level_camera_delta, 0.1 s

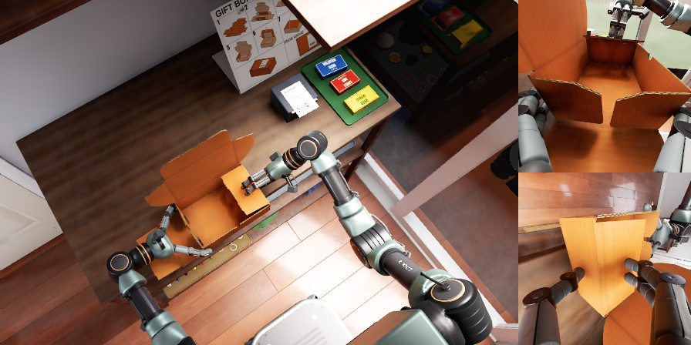R -8 1153 375, -68 67 -30, -56 -73 -38, 56, tips 0 -37 146, 12 35 147, -12 36 147. L -191 1191 268, 77 29 57, 60 -2 -80, 126, tips 0 95 132, 12 -87 139, -12 -84 141. Base. Camera 2089, 1 94 34, 100 -1 0

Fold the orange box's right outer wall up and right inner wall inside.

R500501500500500498494t500505500i500499500m500495500 L500500500500500500500t500496503i500505503m500503502 B500500500
